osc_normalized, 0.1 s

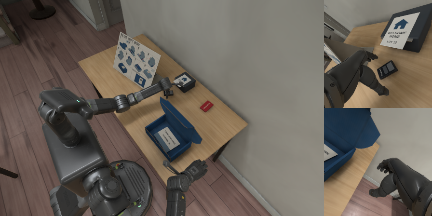R 424 -305 123, 20 3 -98, 97 11 21, 73, tips 15 3 124, 21 91 125, 4 91 125, -12 91 121, -27 92 108. L 646 274 38, 0 1 -100, -51 -86 -1, 96, tips 15 17 121, 21 -104 125, 4 -109 124, -13 -109 121, -28 -107 100. Base. Camera 146 -445 1091, 30 48 -83, 83 -55 -1

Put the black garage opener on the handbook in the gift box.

[0.000, 0.000, 0.000, 0.000, 0.000, 0.000, -0.52, 0.000, 0.000, 0.000, 0.000, 0.000, 0.000, 0.000, 0.000, 0.000, 0.000, 0.000, 0.000, 0.000, 0.000, 0.000, 0.001, 0.000, -0.046, 0.000, 0.000, 0.000, -1.00, 0.000, -0.010, -0.002, -0.001, 0.015, -0.002, 0.000, 0.013, -0.006, 0.000, 0.016, -0.002, 0.000, 0.009, 0.005, 0.000, 0.000, 0.000]
